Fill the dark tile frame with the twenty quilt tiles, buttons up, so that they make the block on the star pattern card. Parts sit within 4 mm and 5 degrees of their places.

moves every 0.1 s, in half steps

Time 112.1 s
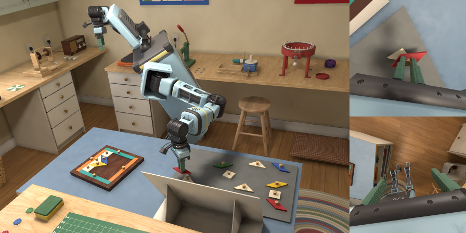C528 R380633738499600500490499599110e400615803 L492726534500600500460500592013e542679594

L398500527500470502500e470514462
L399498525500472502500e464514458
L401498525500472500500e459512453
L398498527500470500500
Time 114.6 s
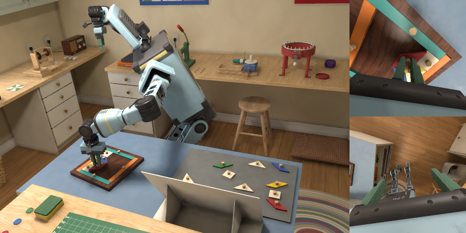C528 R380633738499600500490500599110e400616802 L390733561499600500401500514013e463656555

L502504498
L502508498
L500512498
L498512500
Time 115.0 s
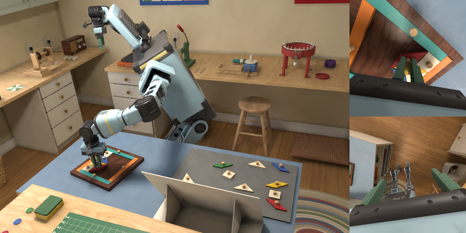C528 R380633738499600500490500599110e400616802 L390734561499600500401499515013e463656555

L496510502
L494508503
L494504501e494502499
L498502500500498500510e498504500
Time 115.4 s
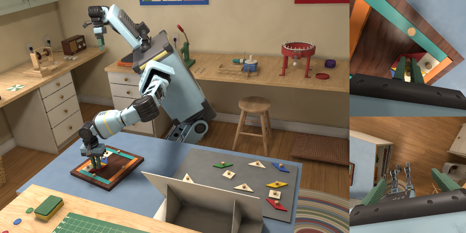C528 R380633738499600500490500599110e400616802 L389736561499600499401500514015e461656555

L500502500500498500508e500502500
Le500500498
hold
hold
hold
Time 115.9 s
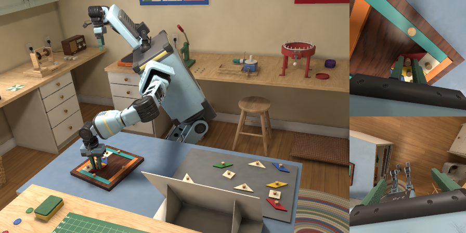C528 R380633738499600500490500599110e400616802 L389736561499600499401499514021e461656555

L500480500
L506462499
L532460500
L563468497500496500505
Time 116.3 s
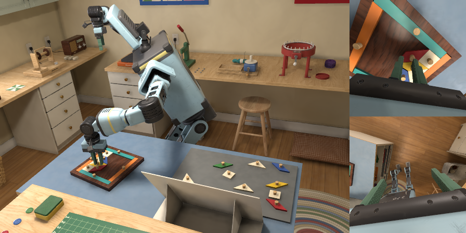C528 R380633738499600500490500599110e400616802 L394729561499600499401499513022e467657555

L587482496e599552499
L601494495500496500500e610560510
L603500493500494498500e606564522
L607502494500494498500e609562532
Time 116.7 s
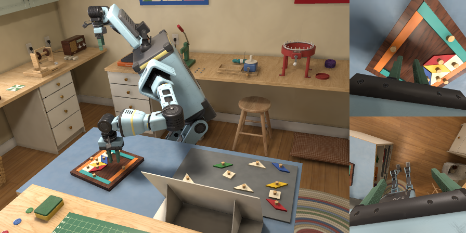C528 R380633738499600500490500599110e400615803 L415728560499600500400499509026e490671557

L605502496500496500500e604554542
L607502494500496498500
L605500494500496498500
L605502496500496498500
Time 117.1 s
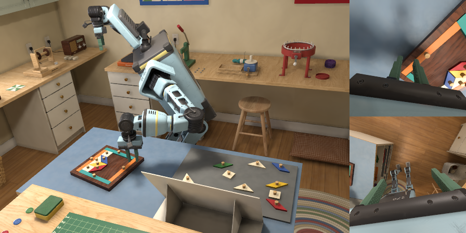C528 R380633738499600500490500599110e400615803 L439728559499600500400499506026e513682568

L605502496500494498500
L603500495500494500500
L605502494500496500500
L605502494500496498500e570496576
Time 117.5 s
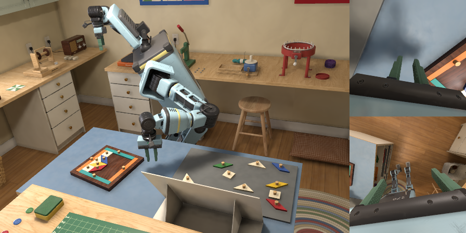C528 R380633738499600500490500599110e400615803 L462729558499600500400499502026e531686584

L605500494500496498500
L603500495500496500500
L605502496500494500500
L605502494500494498500
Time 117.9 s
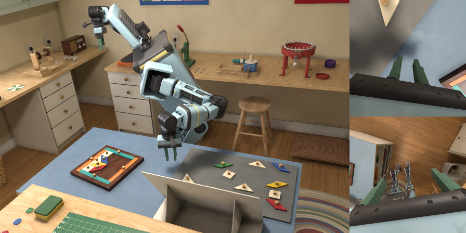C528 R380633738499600500490500599110e400615803 L486729557499600500400499498026e544684603

L605500494500496498500
L605500494500496500500
L605500494500494500500
L605500494500494500500
